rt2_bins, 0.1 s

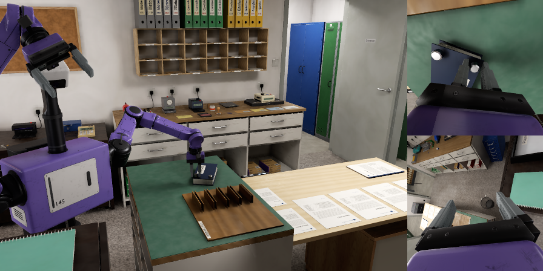R 419 -128 676, 73 13 -67, -19 -90 -38, 94. L 130 695 57, 0 0 -100, -78 -63 0, 30. Base. Camera 1167 -564 782, -59 75 -30, 79 61 -1

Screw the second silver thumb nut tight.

0 128 128 128 128 128 128 0 128 128 128 128 128 174 174 128 128 128
